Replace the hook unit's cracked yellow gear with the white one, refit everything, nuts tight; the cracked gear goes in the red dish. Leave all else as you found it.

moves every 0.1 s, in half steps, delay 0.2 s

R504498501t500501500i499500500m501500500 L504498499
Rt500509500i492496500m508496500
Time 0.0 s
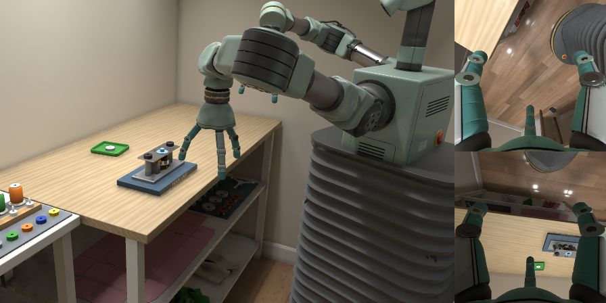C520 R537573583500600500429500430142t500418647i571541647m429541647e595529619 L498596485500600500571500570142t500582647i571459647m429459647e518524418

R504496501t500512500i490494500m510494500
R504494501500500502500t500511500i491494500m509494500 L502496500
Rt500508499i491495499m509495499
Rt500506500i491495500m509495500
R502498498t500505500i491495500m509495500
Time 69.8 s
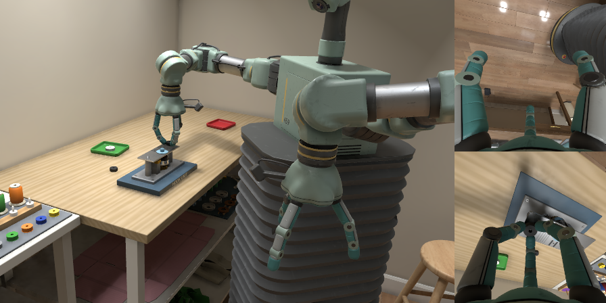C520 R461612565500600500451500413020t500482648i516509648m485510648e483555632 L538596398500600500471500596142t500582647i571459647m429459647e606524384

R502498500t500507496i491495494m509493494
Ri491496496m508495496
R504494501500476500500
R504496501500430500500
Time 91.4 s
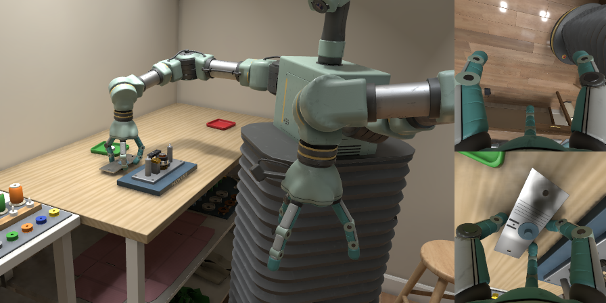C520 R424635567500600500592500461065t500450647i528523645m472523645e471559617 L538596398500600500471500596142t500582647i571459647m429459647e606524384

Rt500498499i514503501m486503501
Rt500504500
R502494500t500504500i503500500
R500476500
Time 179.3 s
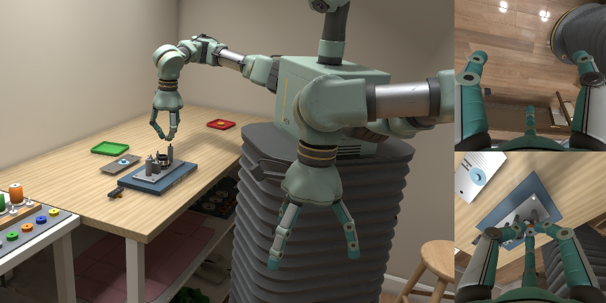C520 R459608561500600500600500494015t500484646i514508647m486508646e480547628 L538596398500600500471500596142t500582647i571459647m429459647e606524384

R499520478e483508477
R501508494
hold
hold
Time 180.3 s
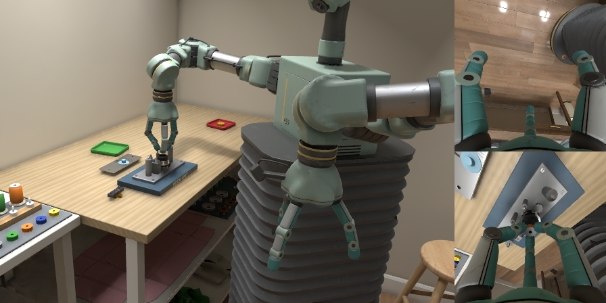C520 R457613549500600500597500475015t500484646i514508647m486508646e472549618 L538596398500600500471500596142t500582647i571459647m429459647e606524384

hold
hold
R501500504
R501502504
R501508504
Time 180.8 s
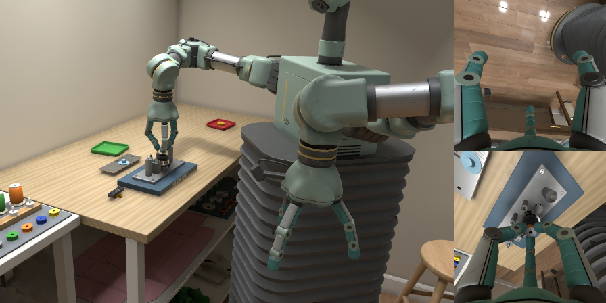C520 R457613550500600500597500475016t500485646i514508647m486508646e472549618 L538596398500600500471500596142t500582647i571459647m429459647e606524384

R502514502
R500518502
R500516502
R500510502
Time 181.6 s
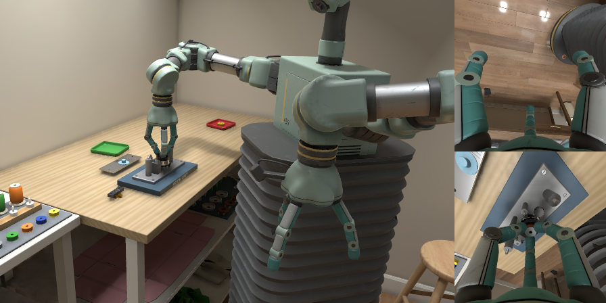C520 R457617550500600500597500475016t500485646i514508647m486508646e472551619 L538596398500600500471500596142t500582647i571459647m429459647e606524384

Rt500502499i495498498m503499499
Rt500501500i498499500m501500500
Rt500499500i501500500m499500500
R502498500t500498500i502501500m498501500
hold
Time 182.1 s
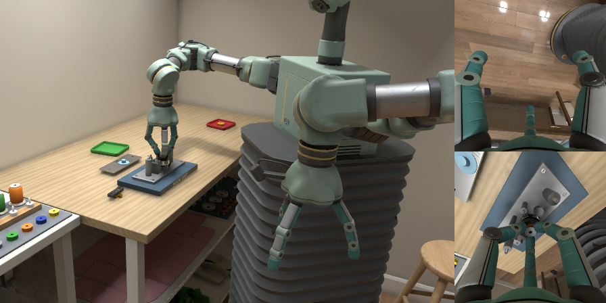C520 R457617550500600500597500475016t500484647i514508647m485509646e472551618 L538596398500600500471500596142t500582647i571459647m429459647e606524384

hold
Rt500497500i503502500m497502500
Rt500496500i505503500
R502494502t500496500
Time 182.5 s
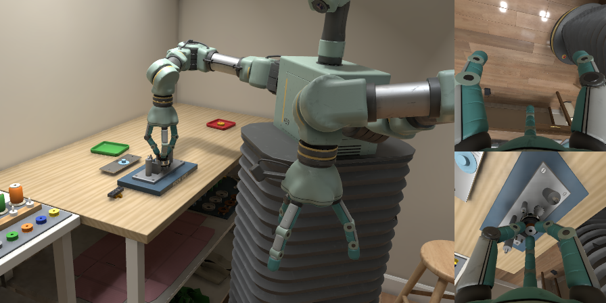C520 R457617550500600500597500475020t500482646i515509647m483509646e472551618 L538596398500600500471500596142t500582647i571459647m429459647e606524384

R502476502i502502500
R500458500t500496500i503502500m497502500
R492446489498502500500t500488500i510506500m490506500
R480446471500504500500
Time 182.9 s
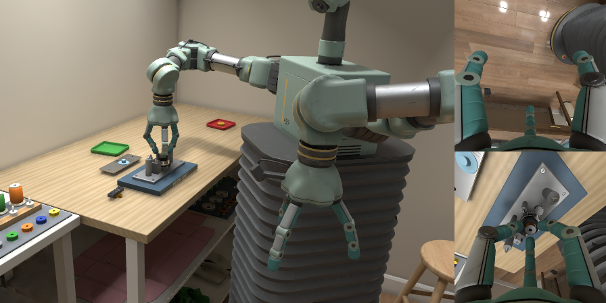C520 R457615550500600500597500475028t500478646i519511647m481511646e472551618 L538596398500600500471500596142t500582647i571459647m429459647e606524384

R458458441500506500500
R437474416500506500500
R424492398500506500500
R419506391500506502500
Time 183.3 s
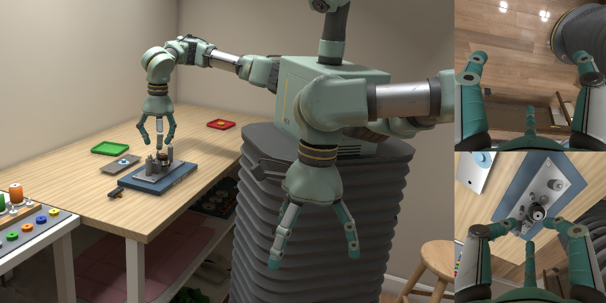C520 R453607544500600500596500473050t500467647i529517647m472516646e470546614 L538595398500600500471500596142t500582647i571459647m429459647e606524384

R421524391500508502500
R426544398
R438572414500508502500
R449592432498506502500
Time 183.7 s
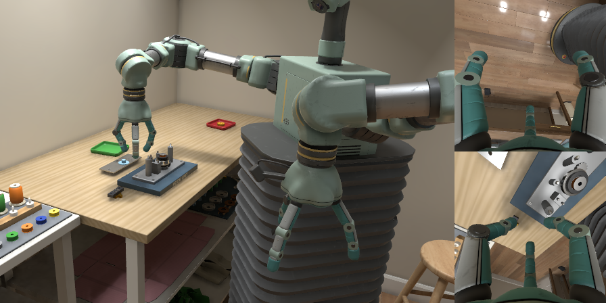C520 R439609526501600500595499469051t500466647i529517647m471517646e462546595 L538596398500600500471500596142t500582647i571459647m429459647e606524384

R468598459498508502500
R483588479
R495556495500504502500
hold
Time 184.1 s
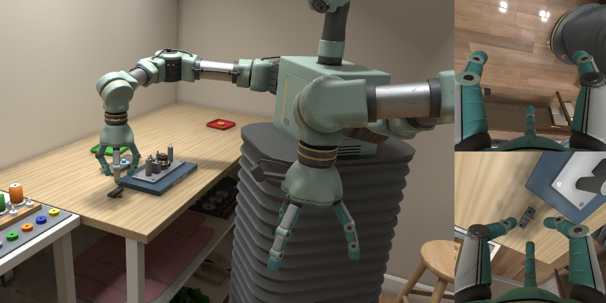C520 R431623514501600500594499466051t500466647i529517647m471517646e458555580 L538596398500600500471500596142t500582647i571459647m429459647e606524385

hold
hold
R502498500
hold
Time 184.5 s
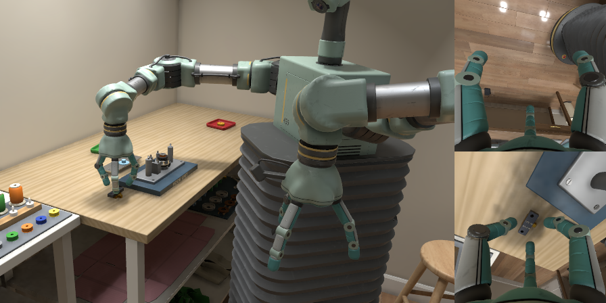C520 R431629514500600500593500464051t500466647i529517647m471517646e458560578 L538596398500600500471500596142t500582647i571459647m429459647e606523385

R502504502
R501514504500502500500
R501524504
R500526502500504500500
R502522502t500508500i492495500m507496500
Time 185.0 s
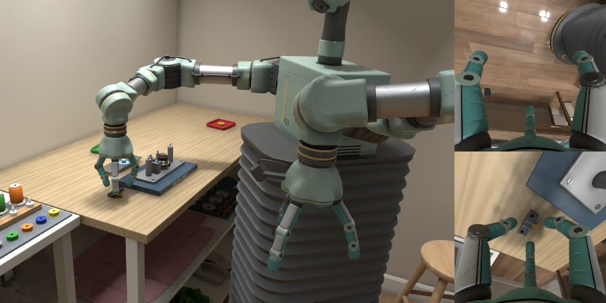C520 R431630513500600500593500464051t500466647i529517647m471517646e458560578 L538596398500600500471500596142t500582647i571459647m429459647e606524385

R502510502500498500500t500512500i489494500m510494500
R502502502t500512500i489494500m510494500
Rt500512500i489493499m510494500
Rt500512500i489493499m510494500
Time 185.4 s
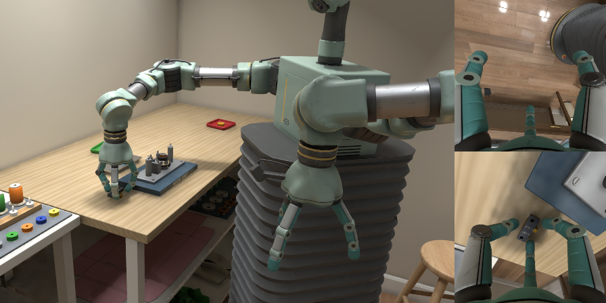C520 R431634514500600500593500463040t500473647i524514647m476514646e458563577 L538596398500600500471500596142t500582647i571459647m429459647e606524385

Rt500502500i493495500m505497500
Rt500503497i497497497m502497497
R502500502i499496497
Rt500505497m500497498
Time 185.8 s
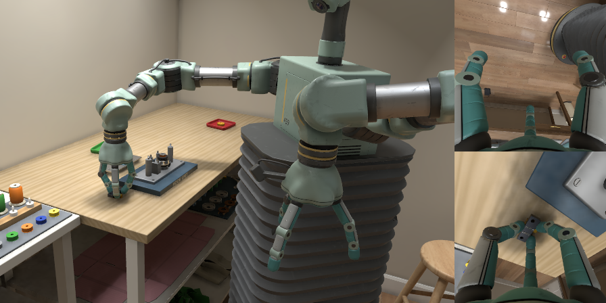C520 R431634514500600500593500464021t500480649i515510648m484511648e458563577 L538596398500600500471500596142t500582647i571459647m429459647e606524385

Ri501497499
R502486502i498498498m501498499
R502466502
R503436507
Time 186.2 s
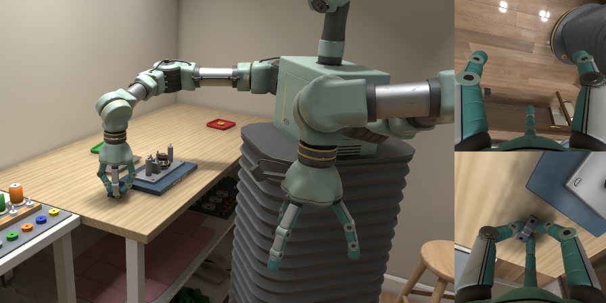C520 R431634513500600500593500464021t500479647i514510646m484510645e458563577 L538596398500600500471500596142t500582647i571459647m429459647e606524385

R508406513
R520392531i500497500
R532394555498502500500
R547410582
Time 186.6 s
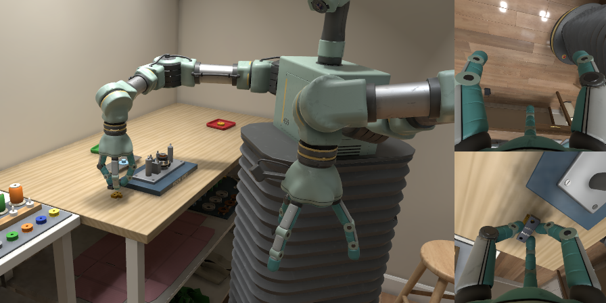C520 R431626514500600500593500464021t500479647i513510645m485510645e458558579 L538596398500600500471500596142t500582647i571459647m429459647e606524385

R556430601
R563450612500502500500
R568466617
R566478613
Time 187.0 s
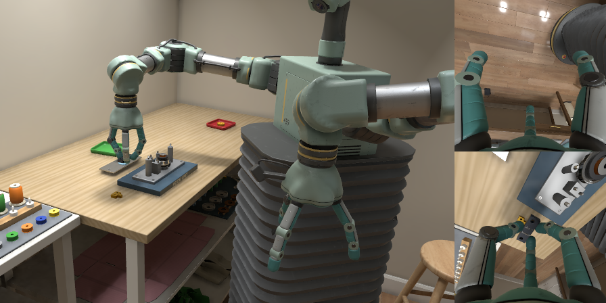C520 R437610525500600499593500463021t500479647i514510646m485510645e461548592 L538596398500600500471500596142t500582647i571459647m429459647e606523385

R563486606500502498500
R550496586500504498500
R536506560
R519524533
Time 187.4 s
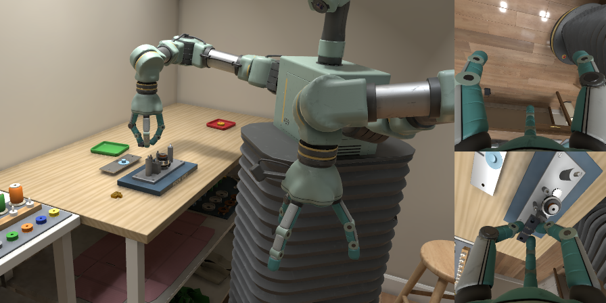C520 R448606544500600499593500463021t500479647i514510646m485510645e469546612 L538596398500600500471500596142t500582647i571459647m429459647e606524385

R508542513
R503546505502502500500
hold
hold
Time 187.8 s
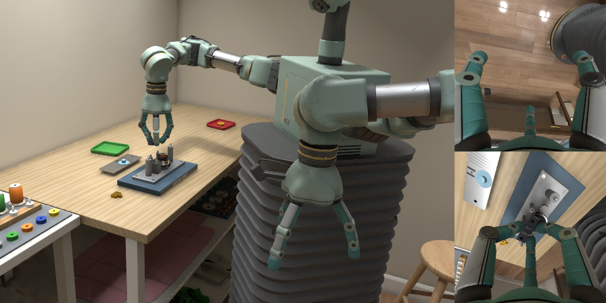C520 R452609552500600499592500461021t500479647i514510646m485510645e473548619 L538596398500600500471500596142t500582647i571459647m429459647e606524384

R502500502
hold
hold
R500508500
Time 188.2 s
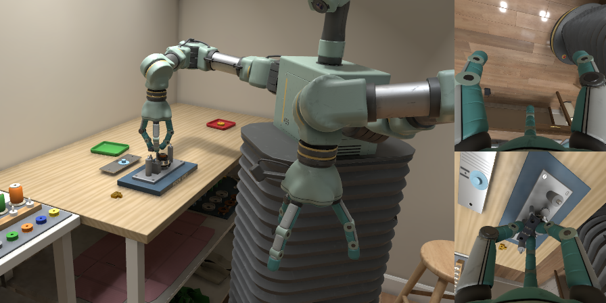C520 R452613552500600500592500460021t500479647i514510646m485510645e473550619 L538596398500600500471500596142t500582647i571459647m429459647e606524384

R500516500
R502520500
R502518502
R502510502
hold
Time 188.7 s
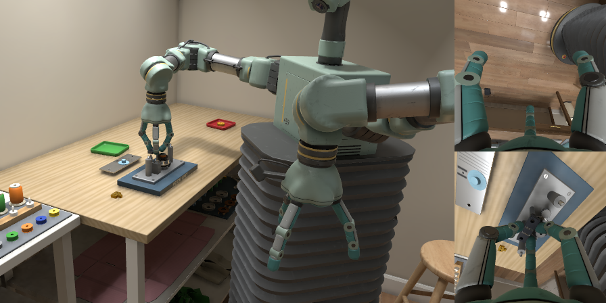C520 R452616552500600500592500460021t500479647i514510646m485510645e473552619 L538596398500600500471500596142t500582647i571459647m429459647e606524384

R502500500
hold
hold
hold
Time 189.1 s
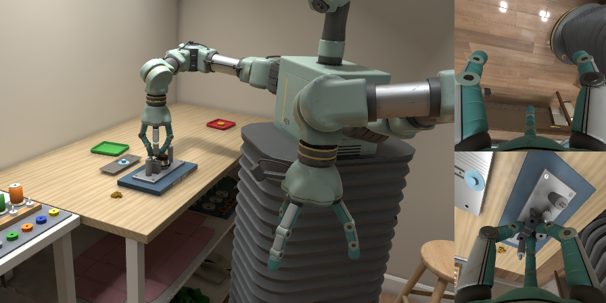C520 R452617552500600500592500460021t500479647i514510645m485510645e472553619 L538596398500600500471500596142t500582647i571459647m429459647e606524384

Rt500502499i499499500m501499500
Rt500501500i499500500m500500501
Rt500498500i501501500m499501500
Rt500497500i503502500m497501500
Ri503501500
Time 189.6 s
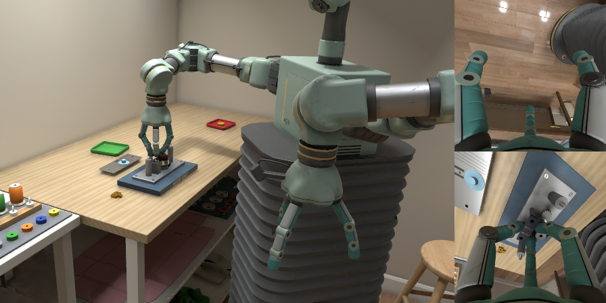C520 R452617552500600500592500460021t500479647i514510645m485510645e472553619 L538596398500600500471500596142t500582647i571459647m429459647e606524384

R502500502m497501500
hold
Ri502501501m499500500
R500498502t500493500i511506502m493504501
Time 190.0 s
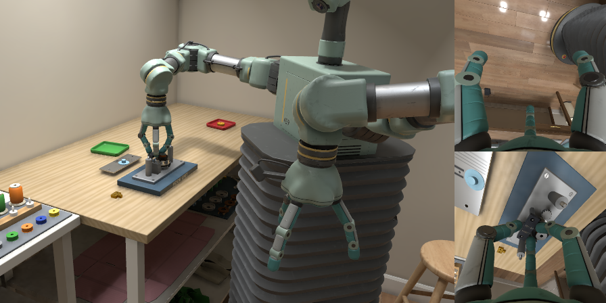C520 R452617552500600500592500460026t500476647i515510645m483511645e472553619 L538596398500600500471500596142t500582647i571459647m429459647e606524384

R497498504i514507502m492504501
R497486504i516507502
R500466502i512505501m496502501
R497448495498494500500t500503500i501500501m500499501
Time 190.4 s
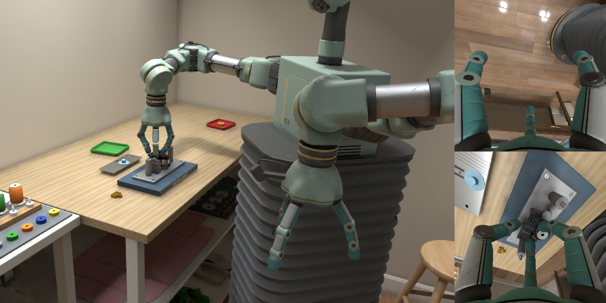C520 R452617552500600500592500460038t500471647i522514646m478514646e472553619 L538596398500600500471500596142t500582647i571459647m429459647e606524384

R490440482498486500500i495497500
R474450456500478500500i493496500e475460450
R455464423500472500500
R438482396500470500500
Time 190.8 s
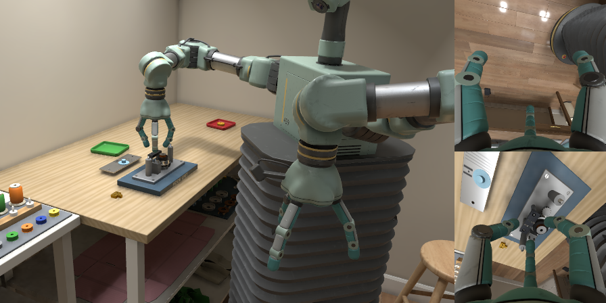C520 R451611551500600500593500463045t500471647i529517647m475515647e472549618 L538596398500600500471500596142t500582647i571459647m429459647e606524384

R430498381500468500500
R430518381500468502500
R434542387500468502500
R443570403500468502500
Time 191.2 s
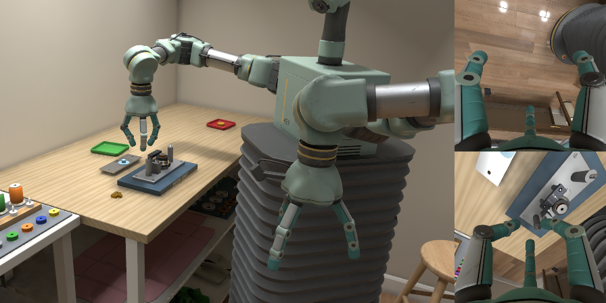C520 R442607536501600500598499479040t500472647i525514647m476514647e465544603 L538596398500600500471500596142t500582647i571459647m429459647e606524385

R455596423500468502500
R469608447500468502500
R482602471498468502500
R492576489498474502500
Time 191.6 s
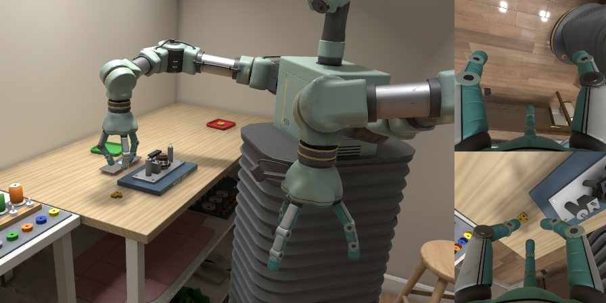C520 R432617518501600500600499498040t500472647i525514647m476514647e459550583 L538596398500600500471500596142t500582647i571459647m429459647e606524385

R498542498
R502516502
R502502502500498500500
hold
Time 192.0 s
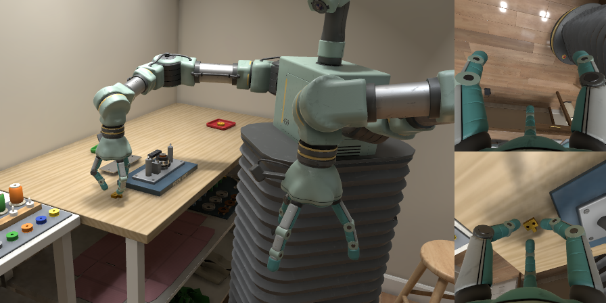C520 R429631514500600500599500513040t500472647i525514647m476514647e458558577 L538596398500600500471500596142t500582647i571459647m429459647e606524385

hold
hold
R502506502
R504514503500498500500
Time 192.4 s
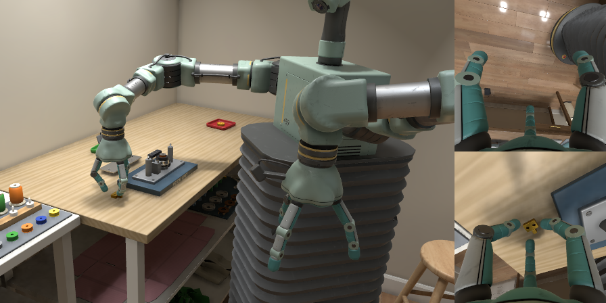C520 R429632514501600500599499514040t500472647i525514647m476514647e458559577 L538596398500600500471500596142t500582647i571459647m429459647e606524385

R504520503
R502520502t500505500i496498500m504498500
R502512502t500513500i489494500m511494500
R502506502500504502500i489494500m511494500
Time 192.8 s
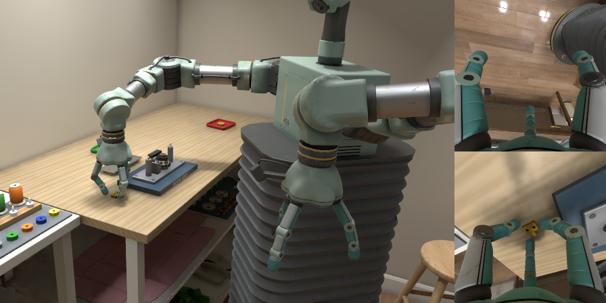C520 R429634514501600500599499515040t500472647i524514647m476514647e458560577 L538596398500600500471500596142t500582647i571459647m429459647e606524385

Rt500512500i488494500m511493500
Rt500502499i497498498m503498498
Rt500504496i493497495m507496495
Rt500504496
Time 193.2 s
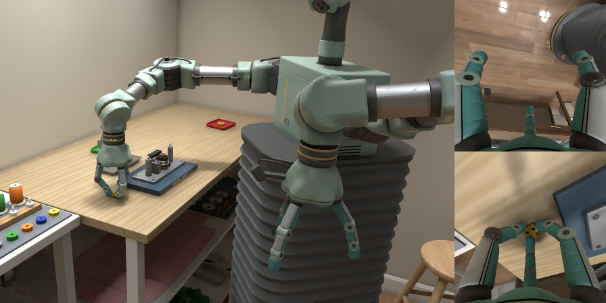C520 R429635514500600500599500514020t500484648i517509648m483510648e458561577 L538596398500600500471500596142t500582647i571459647m429459647e606524385

hold
R502498502t500503499i495498498m505497498
R502490502498496500500i494498498m506496498
R502478502498488500500t500502500i496499499m504498499
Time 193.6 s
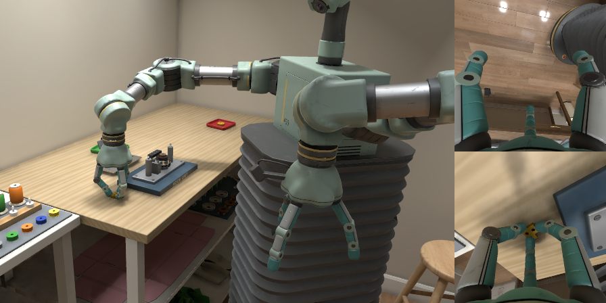C520 R429636514500600500599500513020t500484646i516509646m484510646e458561577 L538596398500600500471500596142t500582647i571459647m429459647e606524385

R502460502500476500500t500502499
R502446502500466500500
R503434505500458500500m505497498
R505428507500454500500
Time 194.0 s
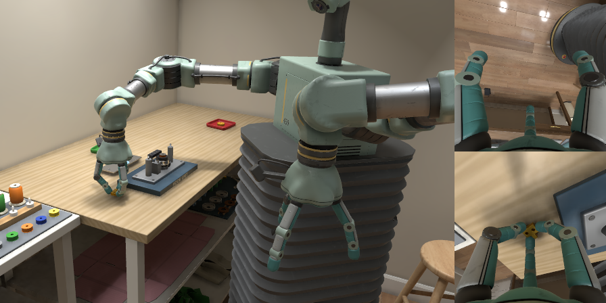C520 R429632514500600500598500522020t500483646i516509646m483510647e458559577 L538596398500600500471500596142t500582647i571459647m429459647e606524385

R507424509500452500500
R510422512500452500500
R514428516500454500500
R519438521500454500500
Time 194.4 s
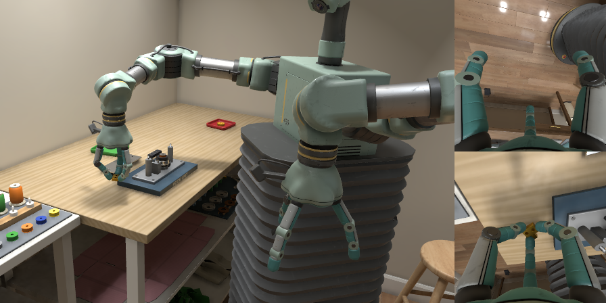C520 R430621515500600500589500546020t500483646i516509646m483509647e458551578 L538596398500600500471500596142t500582647i571459647m429459647e606524385

R525454526500454498500
R528470530500454498500
R531484535500454500500
R538494544500454500500
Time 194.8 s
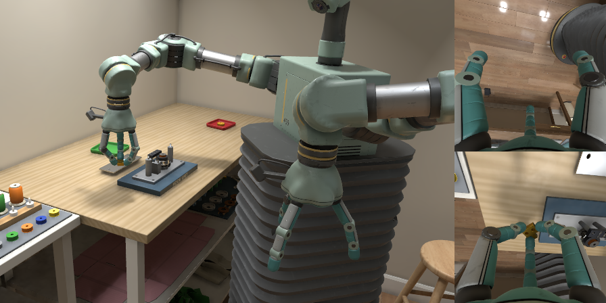C520 R433611518500600500573500568020t500483646i516509646m483509647e460543582 L538596398500600500471500596142t500582647i571459647m429459647e606524385

R545496551500452500500
R550498558500452500500
R554498558500452500500
R554498560500454500500
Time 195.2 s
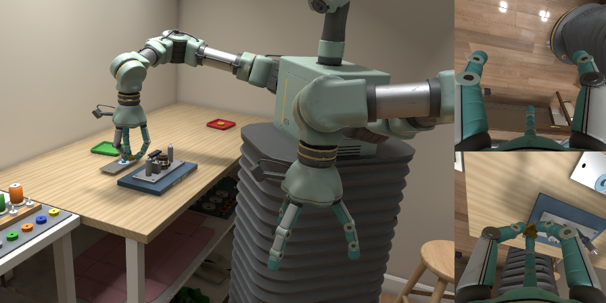C520 R439610525500600500552500586020t500483646i516509646m483509647e462541590 L538596398500600500471500596142t500582647i571459647m429459647e606524385

R552498558500454498500
R549498554500454498500
R542496546500454498500
R535498537500454500500
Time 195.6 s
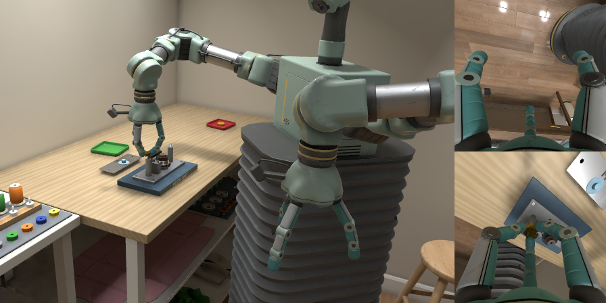C520 R448610535500600500526500596020t500483646i516509646m483509647e465540601 L538596398500600500471500596142t500582647i571459647m429459647e606524385

R525498526500462500500
R514498514500476500500
hold
hold
